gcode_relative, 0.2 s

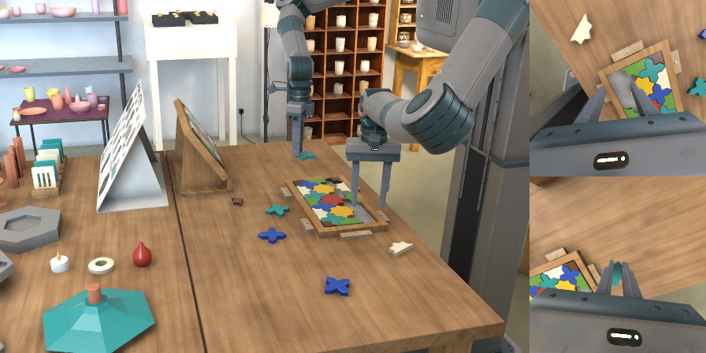R 407 -250 73, 0 0 -100, -51 -86 0, 19. L 327 118 64, 0 0 -100, 96 -28 0, 61. Base. Camera 893 1300 683, -22 -89 -40, -97 24 1

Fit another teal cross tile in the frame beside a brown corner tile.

T1 G91 G1 X-13.0 Y55.9 Z-0.1 A-0.1 B0.0 C11.0 S0.0
T2 G91 G1 X-6.5 Y52.0 Z-0.2 A0.1 B0.1 C16.0 S61.0
